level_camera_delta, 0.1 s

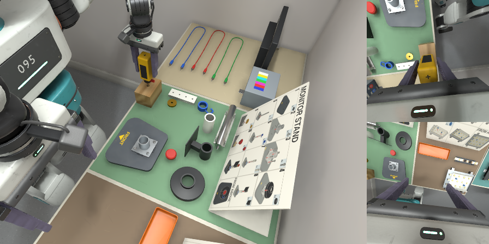R -191 413 143, 0 100 0, -33 0 -94, 128. L -115 617 666, 0 100 1, -92 0 39, 60. Base. Camera 770, 3 82 57, 100 -4 0

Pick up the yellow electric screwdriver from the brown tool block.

L500499500500500500460
